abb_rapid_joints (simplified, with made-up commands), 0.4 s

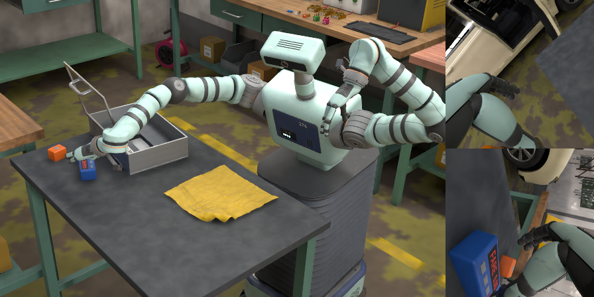R joints 120 47 -124 46 -137 97 -169, 713 -443 893, -40 -65 -64, 85 -53 1, 75, tips 13 -4 105, 18 82 105, 3 84 106. L joints 160 100 -80 114 157 -132 98, 404 288 1166, 0 0 -100, -100 0 0, 81, tips 13 10 103, 18 -89 104, 3 -90 105. Torso joints 102. Base. Camera 1595 976 1865, -64 -58 -50, -68 73 1
T_ROB_R: MoveAbsJ [120.0,47.4,-124.0,46.5,-136.7,96.9,-168.5], v10, fine, tool0;
T_ROB_R: g_MoveTo 74.9;
T_ROB_R: Set_thumb [12.9,-4.5,104.6];
T_ROB_R: Set_index [17.9,82.3,105.5];
T_ROB_R: Set_middle [3.4,83.7,105.5];
T_ROB_L: MoveAbsJ [160.2,99.9,-80.3,113.6,157.1,-131.6,97.9], v10, fine, tool0;
T_ROB_L: g_MoveTo 80.6;
T_ROB_L: Set_thumb [12.7,10.3,103.3];
T_ROB_L: Set_index [17.8,-89.0,104.3];
T_ROB_L: Set_middle [3.5,-89.5,105.2];
Set_torso [102.0];
Set_base [0.0,0.0,0.0];

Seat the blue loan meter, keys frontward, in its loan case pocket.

T_ROB_R: MoveAbsJ [116.8,46.3,-123.6,46.0,-136.8,95.1,-165.2], v80, fine, tool0;
T_ROB_R: g_MoveTo 60.8;
T_ROB_R: Set_thumb [13.0,3.5,104.6];
T_ROB_R: Set_index [17.8,75.3,105.4];
T_ROB_R: Set_middle [3.4,76.0,105.5];
